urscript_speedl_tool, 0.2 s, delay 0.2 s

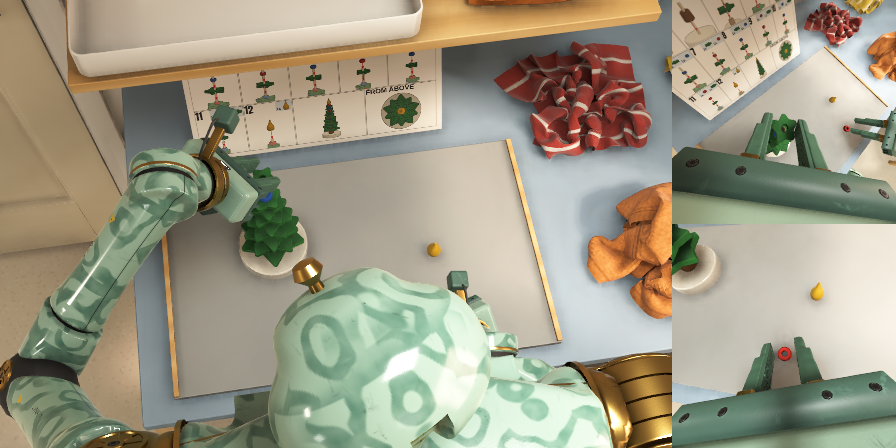R 143 1269 414, -27 77 58, 90 -1 44, 27. L -97 1062 534, 45 77 46, 71 0 -71, 30. Base. Camera 1333, 0 92 40, 100 0 0

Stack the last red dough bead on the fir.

speedl(in_tool([-0.057, -0.024, 0.091, 0.34, 0.02, -0.34]), a=5) # right
rq_move(192) # right
speedl(in_tool([-0.014, -0.001, 0.018, 0.00, 0.00, 0.00]), a=5) # left
rq_move(188) # left
set_base([0.000, 0.000, 0.00])
